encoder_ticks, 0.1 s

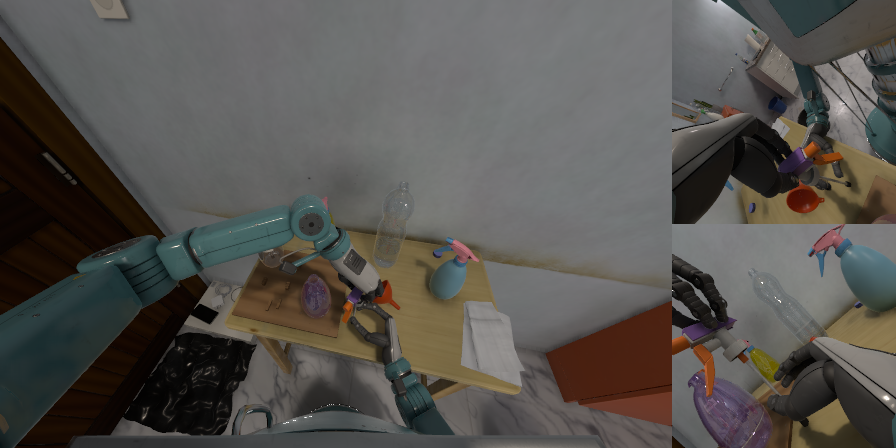R joints -17 3 -18 78 -8 34 90, 361 -59 74, 52 85 0, 85 -52 7, 21, tips 15 29 124, 24 65 125, 7 65 125. L joints 64 18 -76 98 85 -66 -53, 357 -53 206, 13 -9 -99, 52 85 -1, 17, tips 11 -28 124, 22 -59 125, 4 -61 126. Torso joints 414. Base. Head 0 46. Camera 117 0 672, 70 0 -72, 0 -100 0
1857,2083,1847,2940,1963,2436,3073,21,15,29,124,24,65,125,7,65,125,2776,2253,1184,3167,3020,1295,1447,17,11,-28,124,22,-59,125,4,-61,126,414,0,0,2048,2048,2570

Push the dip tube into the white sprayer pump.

1855,2086,1847,2942,1963,2437,3074,21,15,28,124,23,65,125,7,65,125,2776,2253,1184,3167,3020,1295,1447,2,13,-49,118,21,-48,121,5,-51,122,414,0,0,2048,2048,2570
